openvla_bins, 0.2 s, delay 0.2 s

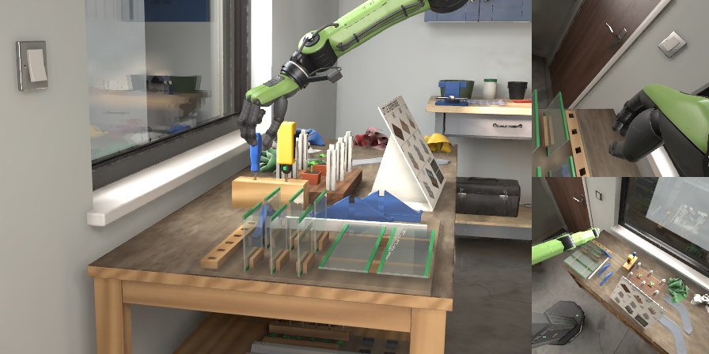R -13 -77 1499, -20 95 23, -85 -6 -52, 16, tips 15 31 125, 23 63 125, 6 62 125, -10 40 66. Base. Camera 451, 0 -98 -19

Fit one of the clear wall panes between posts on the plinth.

131 130 132 110 149 124 43 128 128 128 128 128 128 128 128 128 128 128 128 128 128 128
